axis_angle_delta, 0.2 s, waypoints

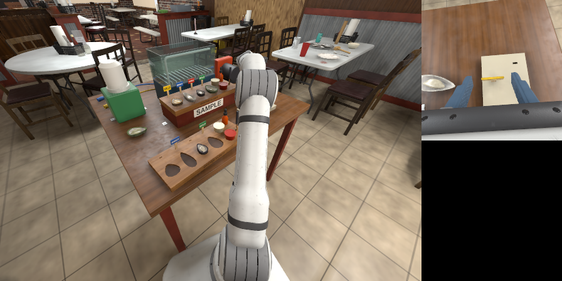R 648 -472 99, 13 -60 -79, -98 -21 0, 64. Base. Camera -1 115 498, 67 -31 -68, -42 -91 0

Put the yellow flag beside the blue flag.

position: -0.1 -0.6 -1.5; rotation: -0.99 -0.11 -0.02 0.8; gripper: 5.2
